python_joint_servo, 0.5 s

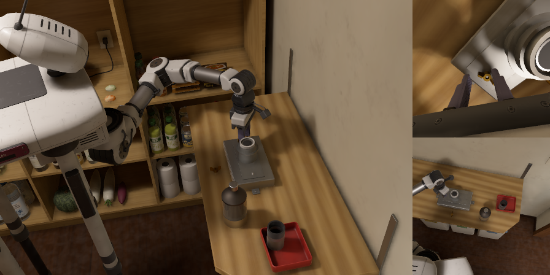R joints -44 99 76 110 77 100 162, 680 -95 57, 0 -1 -100, -77 -64 1, 38. Torso joints 575. Base. Camera 142 -1059 1007, 29 70 -65, 89 -44 -8
arm.servo_j([-0.772, 1.722, 1.322, 1.926, 1.335, 1.740, 2.820])
arm.gripper.move(0.038)
torso.move(0.575)
base.move(0.000, 0.000, 0.000)

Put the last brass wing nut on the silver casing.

arm.servo_j([-0.758, 1.828, 1.214, 1.906, 1.201, 1.804, 2.642])
arm.gripper.move(0.032)
